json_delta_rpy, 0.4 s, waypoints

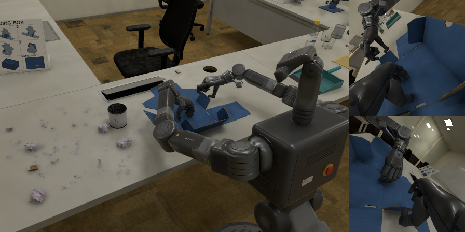R 672 -103 65, 16 37 -91, 37 84 40, 27, tips 16 19 106, 16 78 108, 6 44 74, -10 40 66, -22 39 59. L 614 49 17, 1 -1 -100, -5 100 -1, 44, tips 14 -18 124, 21 -76 126, 4 -76 125, -13 -78 122, -28 -79 109. Base. Camera -370 760 963, 66 -43 -61, -51 -86 6

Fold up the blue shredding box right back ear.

{"right": {"position": {"x": 0.6, "y": 26.0, "z": -0.4}, "rotation": {"roll": 0.3, "pitch": 0.2, "yaw": -1.4}, "grip": 0.32, "thumb": {"thumb_x": 0.7, "thumb_y": -4.7, "thumb_z": 1.3}, "index": {"index_x": 0.1, "index_y": 0.8, "index_z": -0.7}, "middle": {"middle_x": 0.0, "middle_y": 0.0, "middle_z": 0.1}, "ring": {"ring_x": -0.1, "ring_y": 0.2, "ring_z": 0.3}, "little": {"little_x": 0.5, "little_y": 0.0, "little_z": 0.6}}, "left": {"position": {"x": -1.7, "y": 2.0, "z": -14.9}, "rotation": {"roll": 0.4, "pitch": 0.4, "yaw": 0.2}, "grip": 0.44, "thumb": {"thumb_x": 2.8, "thumb_y": -2.6, "thumb_z": 0.1}, "index": {"index_x": -1.1, "index_y": -2.1, "index_z": -0.1}, "middle": {"middle_x": 0.2, "middle_y": -0.8, "middle_z": 0.8}, "ring": {"ring_x": -0.1, "ring_y": -0.3, "ring_z": -0.1}, "little": {"little_x": 0.1, "little_y": 0.1, "little_z": 0.0}}, "base": {"forward": 0.0, "left": -0.1, "turn_left": 0.0}}
